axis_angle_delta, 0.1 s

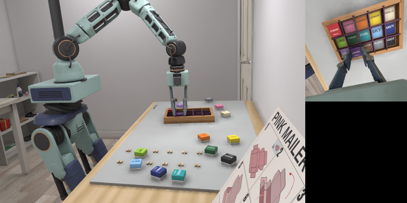R 512 84 61, 0 1 -100, 99 11 0, 33. Base. Camera 706 -1052 401, -26 93 -24, 97 25 -8

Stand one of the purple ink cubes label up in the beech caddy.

position: 0.0 0.0 0.0; gripper: 4.3
base: 0.0 0.0 0.0
